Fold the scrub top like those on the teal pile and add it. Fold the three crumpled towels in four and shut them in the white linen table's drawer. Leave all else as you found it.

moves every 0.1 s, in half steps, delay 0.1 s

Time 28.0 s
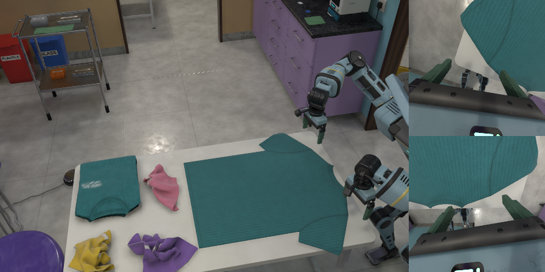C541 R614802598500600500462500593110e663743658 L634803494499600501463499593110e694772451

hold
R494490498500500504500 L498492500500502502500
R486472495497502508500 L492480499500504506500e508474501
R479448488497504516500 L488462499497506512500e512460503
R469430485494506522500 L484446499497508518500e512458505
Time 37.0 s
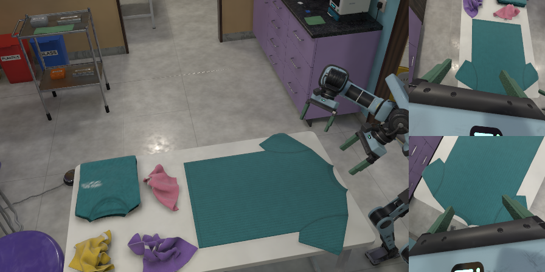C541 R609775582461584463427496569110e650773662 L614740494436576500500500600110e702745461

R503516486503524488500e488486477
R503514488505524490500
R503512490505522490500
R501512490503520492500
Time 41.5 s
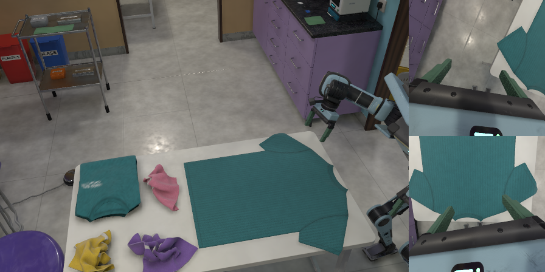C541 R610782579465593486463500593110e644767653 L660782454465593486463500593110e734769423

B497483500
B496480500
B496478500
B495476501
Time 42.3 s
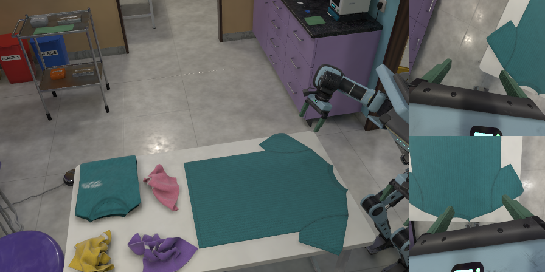C541 R606782597465593486463500593110e640767671 L657782471465593486463500593110e731769441

B493467500
B493465500
B493464500
B493462501
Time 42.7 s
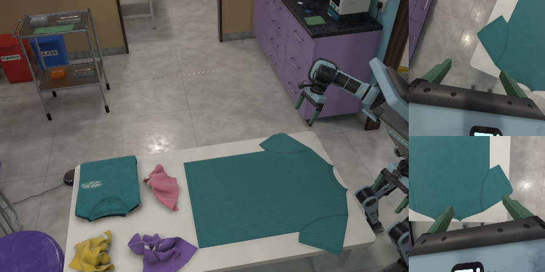C541 R604782611465593486463500593110e637767685 L654782485465593486463500593110e728769455

B493462501
B493461500
B492460500
B492459500
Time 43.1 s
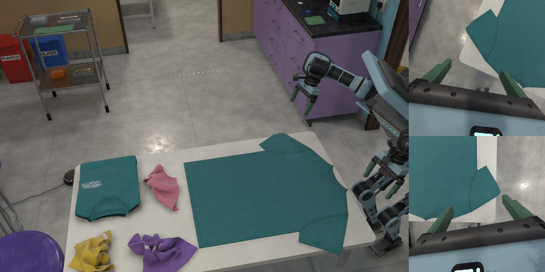C541 R600782627465593486463500593110e634767701 L651782502465593486462500593110e725769471

B492459500
B492459500
B492460501
B493460501
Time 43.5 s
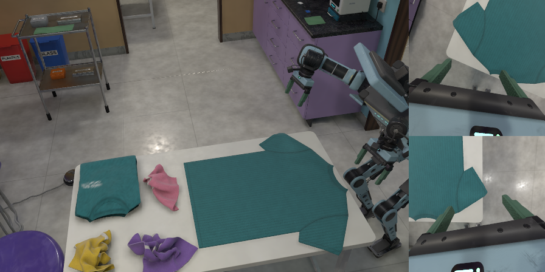C541 R597782645465593486463500593110e631767719 L647782519465593486462500593110e721769489

B493460500
B492461500
B492461500
B493462501
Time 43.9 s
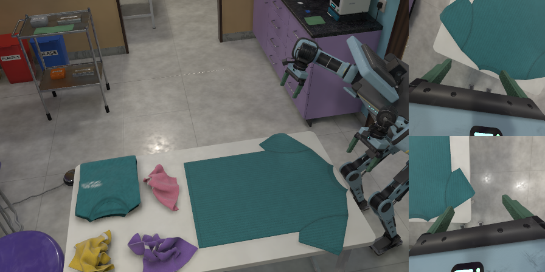C541 R593782661465593486463500593110e627767736 L644782536465593486462500593110e718769506

B493464501
L498500500 B493465500
R502500498 B493466500
B494468500
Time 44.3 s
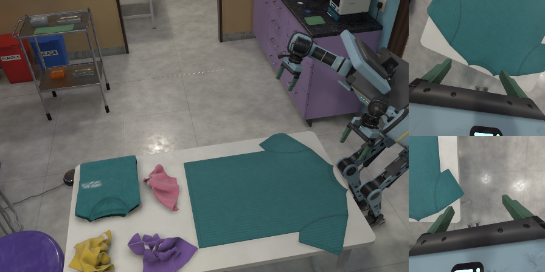C541 R590782677465593486462500593110e624767752 L641782552465593486462500593110e715769522

B494469500
B495471500
B495473500
B495475500
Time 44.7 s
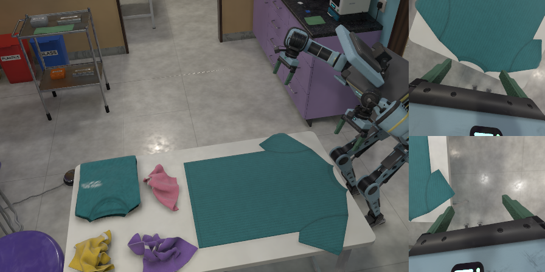C541 R588782690465593486462500593110e621767765 L638782565465593486462500593110e713769535

B496478500
B496480501
B497482501
B497484500
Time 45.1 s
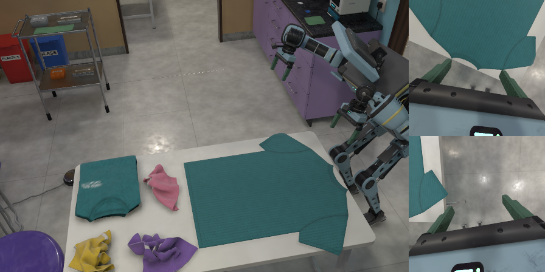C541 R586782700465593486462500593110e619767775 L637782575465593486462500593110e711769545

B497487500
B498490500
B499493500
B499495500
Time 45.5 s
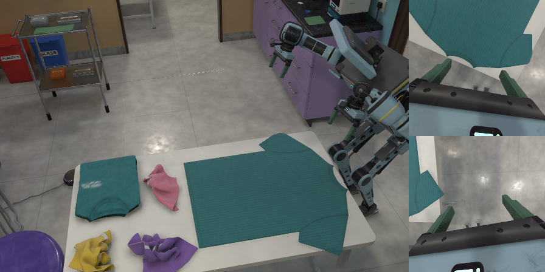C541 R585782705465593486462500593110e618767780 L636782581465593486462500592110e710769551

hold
hold
B500498503
B500495506
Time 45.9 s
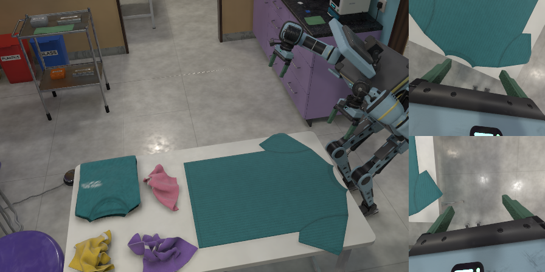C541 R584782707465593486462500593110e618767782 L635782582465593486462500592110e710769552

B501492508
B501490509
B501488512
B501486515
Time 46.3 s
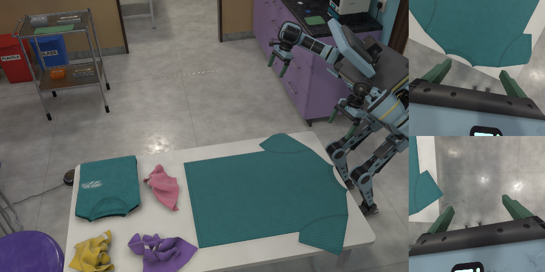C541 R583782706466593485461500592110e614767782 L636782582465593485460500592110e711769554

B501484517
B501482519
B501480522
B501478524
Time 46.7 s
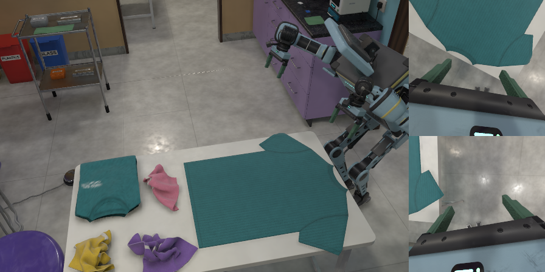C541 R580782705466593484456500590110e607767782 L639782584466593484456500590110e715769559

B501476526
B502475527
B502473529
B502471531
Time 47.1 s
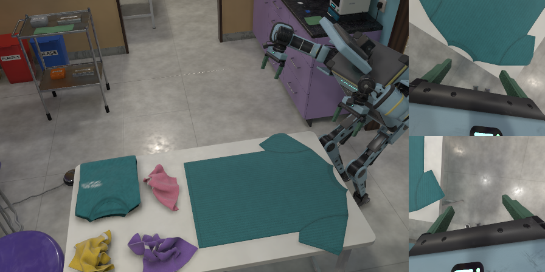C541 R575782702468593481449500586110e597767781 L643782586467593481449500586110e721769567

B502469533
B503468534
B503467536
B503466537
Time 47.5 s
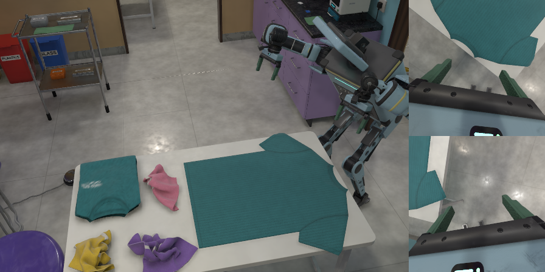C541 R569782699470593478441500581110e583767779 L648782590469593478441500581110e728769578

B503464539
B503463540
B503462541
B503462541
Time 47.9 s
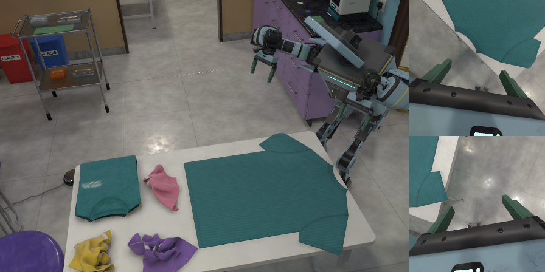C541 R562782693473593475432500573110e567767774 L654782594472593475432500573110e734769592

B503461542
B503460543
B504459543
B504459544
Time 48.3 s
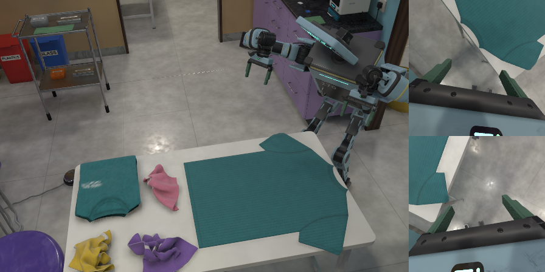C541 R556782686476593471423500564110e550767768 L659782600475593471423499564110e739769608

B504459544
B503459544
B503459544
B503459544
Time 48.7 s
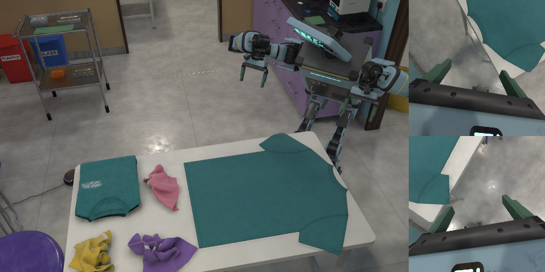C541 R550782679480593469416500554110e534767759 L664782606479593468415499553110e741769625

B504460544
B504460544
B504460543
B503461541
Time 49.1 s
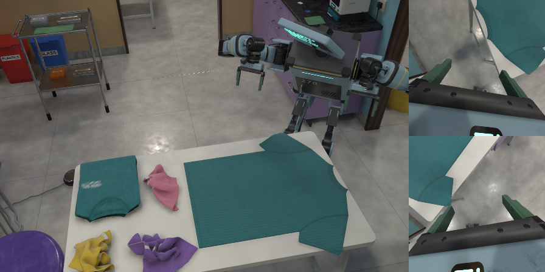C541 R545782670484593466409500542110e519767747 L668782613484593466409500542110e742769642

B503462541
B503463540
B503464539
B503465538
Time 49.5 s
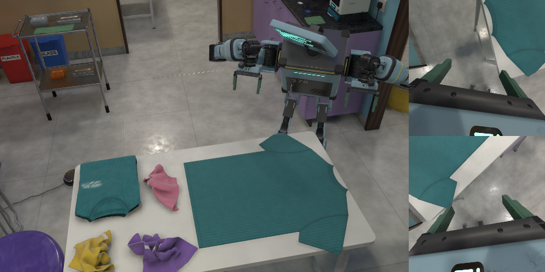C541 R542782662489593465405500531110e506767735 L670782621488593464405500530110e741769658

B503466537
B502467535
B502469533
B502470532
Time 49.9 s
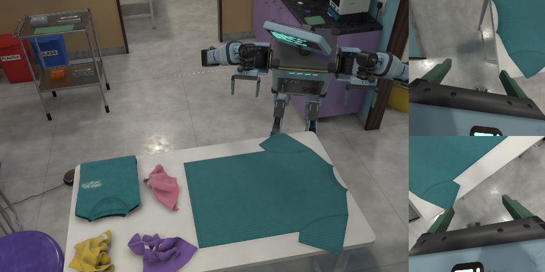C541 R540782654493593464402500520110e496767723 L672782627492593463402500520110e738769672

B502472530
B502473529
B502475527
B502477525
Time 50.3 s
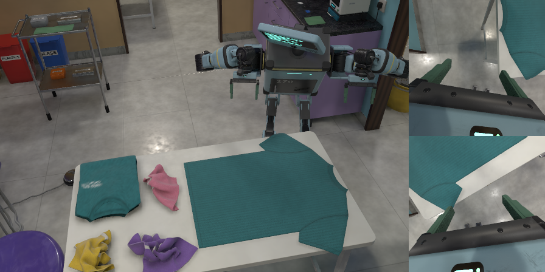C541 R538782647496593463401500511110e489767712 L672782633496593463401500511110e734769684

B501480522
B501481520
L502500500 B501483518
B501485516
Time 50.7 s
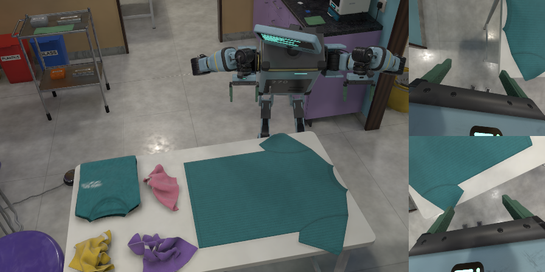C541 R538782642498593463400500504110e484767703 L673782637498593462400500504110e731769692

B501487514
B501490511
B500492509
B500494507
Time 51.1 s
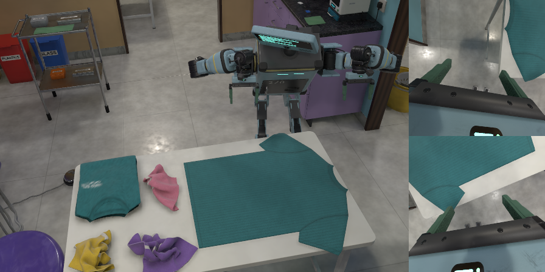C541 R538782639500593463400500500110e481767698 L673782639500593462400500499110e728769697

B500496504
hold
B499498501
B497496501
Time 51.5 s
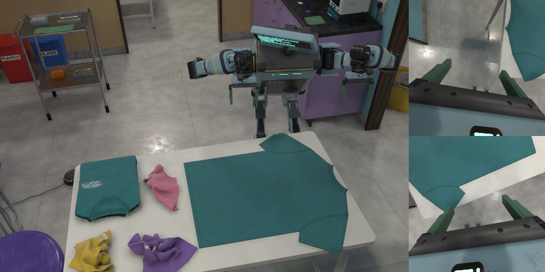C541 R538782638501593463400500498110e480767696 L673782640500593462400500498110e728769699

B495493502
B493490502
B491487503
B489484503
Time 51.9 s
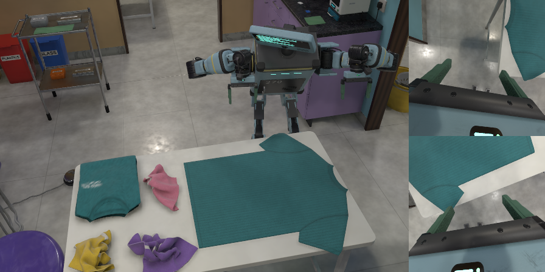C541 R536782640501593463400500498110e478767697 L671782642500593462400500498110e725769701

B487481504
B485478505
B483476505
B482474505
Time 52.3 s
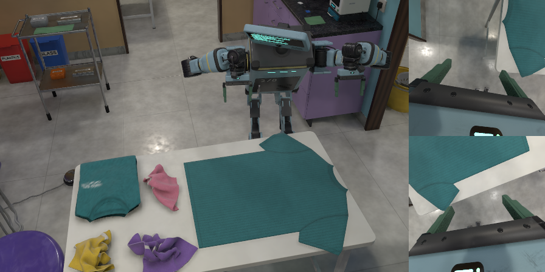C541 R530782644501593463400500497110e471767701 L664782648501593462400499496110e718769708

B480472506
B478469507
B477467507
B476466507
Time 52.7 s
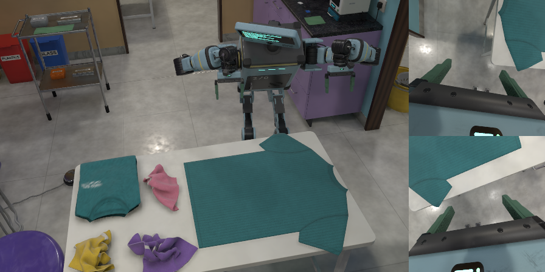C541 R520782651502593463400500495110e460767707 L654782658502593462400499495110e707769718

B475465507
B475463508
B474461508
B473461508
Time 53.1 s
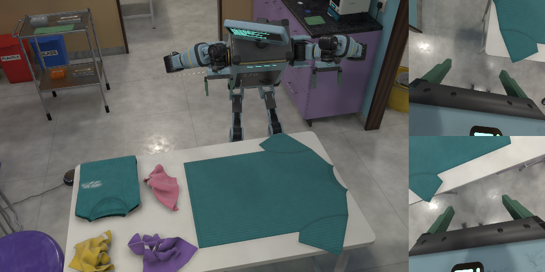C541 R507782659503593463400500493110e446767714 L642782669502593462400499492110e693769731

B472460509
B472460509
B472460509
B472460508
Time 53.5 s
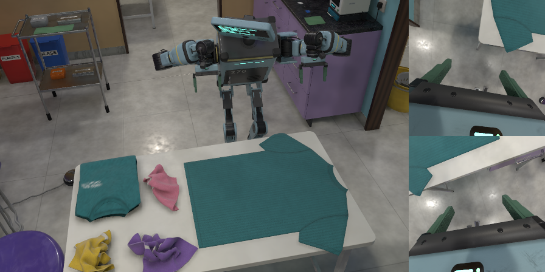C541 R492782669504593463400500490110e430767721 L627782682503593462401500490110e676769745

B472460508
B472460508
B473461508
B474463508
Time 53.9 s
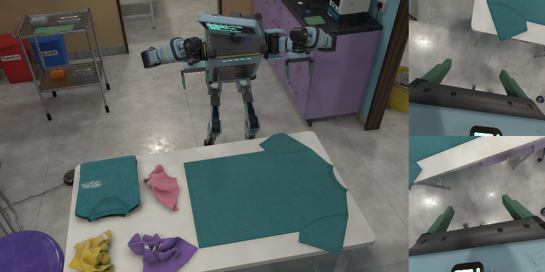C541 R477782677505593463401500488110e414767729 L611782694504593463401500487110e659769758

B475464508
B476465508
B476466507
B478468507
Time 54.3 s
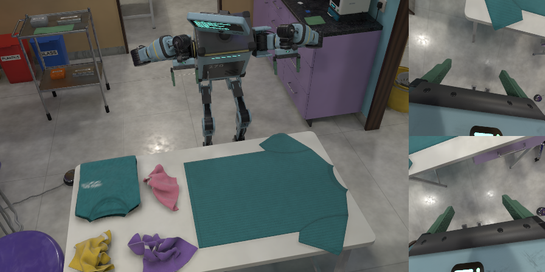C541 R464782685505593463401500485110e399767735 L597782705505593463401500485110e644769770

B479470506
B481473506
B482475505
B484477505
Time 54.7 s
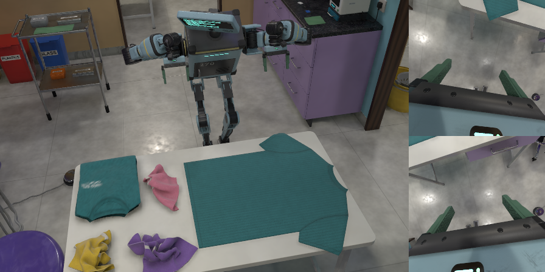C541 R453782691506593463401500484110e387767740 L586782713506593463401500483110e631769779

B486480504
B488483504
B490486503
B492488502
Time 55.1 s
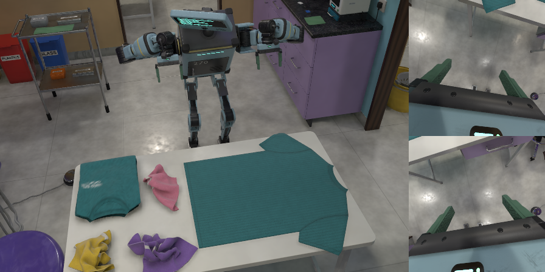C541 R444782695507593463402500482110e378767743 L577782719507593463402500482110e622769786

B494491502
B496494501
hold
hold
